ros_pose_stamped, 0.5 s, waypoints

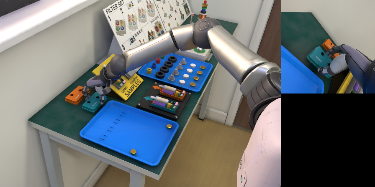R 609 -343 23, 1 0 -100, 98 -18 1, 46, tips 13 9 104, 20 68 105, 6 68 105, -8 34 48. Base. Camera 259 443 697, 17 -78 -60, -96 -26 6
pose: {position: {x: 0.6089, y: -0.3434, z: 0.0226}, orientation: {x: 0.768, y: 0.640, z: 0.003, w: 0.005}}
gripper: {position: 0.0459}
thumb: {thumb_x: 0.0131, thumb_y: 0.0093, thumb_z: 0.1044}
index: {index_x: 0.0199, index_y: 0.0679, index_z: 0.1053}
middle: {middle_x: 0.0057, middle_y: 0.0677, middle_z: 0.1050}
ring: {ring_x: -0.0081, ring_y: 0.0344, ring_z: 0.0483}
base: {forward: 0.0000, left: 0.0000, turn_left: 0.000}

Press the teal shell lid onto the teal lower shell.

pose: {position: {x: 0.5510, y: -0.3034, z: 0.0818}, orientation: {x: 0.656, y: 0.755, z: 0.000, w: 0.010}}
gripper: {position: 0.0313}
thumb: {thumb_x: 0.0136, thumb_y: 0.0184, thumb_z: 0.1036}
index: {index_x: 0.0199, index_y: 0.0637, index_z: 0.1047}
middle: {middle_x: 0.0055, middle_y: 0.0622, middle_z: 0.1041}
ring: {ring_x: -0.0091, ring_y: 0.0358, ring_z: 0.0466}
base: {forward: 0.0000, left: -0.0002, turn_left: 0.000}
